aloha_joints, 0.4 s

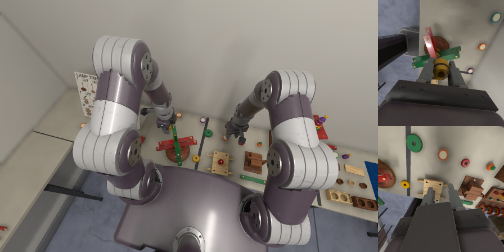R joints -12 35 30 96 1 19 -14, 424 -108 175, 0 1 -100, 43 -90 -1, 37. L joints 4 7 42 111 -1 19 -93, 347 211 247, 1 1 -100, 100 0 1, 36. Torso joints 857. Base. Camera 8 17 917, 49 13 -86, 25 -97 0
[0.072, 0.122, 0.740, 1.944, -0.022, 0.326, -1.620, 0.38, -0.216, 0.614, 0.531, 1.670, 0.019, 0.324, -0.248, 0.39, 0.857, 0.000, 0.000, 0.000]

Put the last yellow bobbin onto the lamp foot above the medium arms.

[-0.051, 0.063, 0.731, 2.001, 0.005, 0.346, -1.522, 0.28, -0.011, 0.554, 0.582, 1.761, -0.007, 0.244, -0.428, 0.39, 0.857, 0.000, 0.000, 0.000]
